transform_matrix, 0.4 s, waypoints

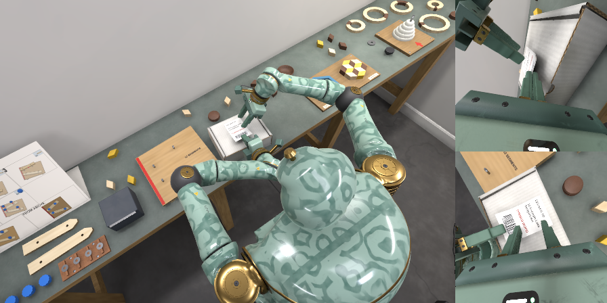R 572 -107 995, 16 48 -87, 94 -34 -1, 41. L 508 -70 975, 93 -11 -35, -34 4 -94, 0. Base. Camera 46 225 1829, 46 -21 -87, -55 -83 -9
right matrix: 0.298 0.942 0.156 0.572 0.813 -0.336 0.476 -0.107 0.500 -0.015 -0.866 0.995; gripper: 0.041
left matrix: -0.122 -0.344 0.931 0.508 -0.993 0.043 -0.114 -0.070 -0.001 -0.938 -0.346 0.975; gripper: 0.000
base: 0.000 0.000 0.000

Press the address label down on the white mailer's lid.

right matrix: 0.296 0.942 0.160 0.574 0.812 -0.337 0.477 -0.088 0.503 -0.011 -0.864 0.969
left matrix: -0.121 -0.344 0.931 0.507 -0.993 0.044 -0.113 -0.070 -0.002 -0.938 -0.347 0.975
